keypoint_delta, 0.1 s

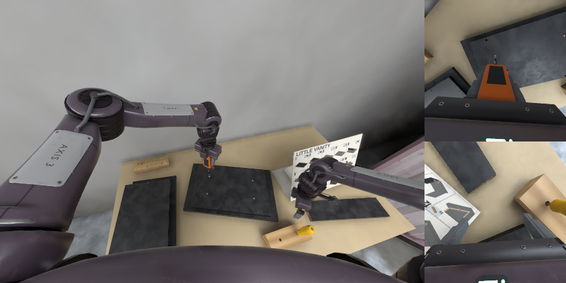R 404 705 202, 16 98 -8, -44 0 -90, 110. L -20 589 370, -1 100 -3, 89 0 -46, 42. Base. Head 0 50. Camera 1570, 0 77 64, 100 0 0

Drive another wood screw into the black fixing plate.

R500500500500500500500500500 L500505500491500505509499496 B500500500
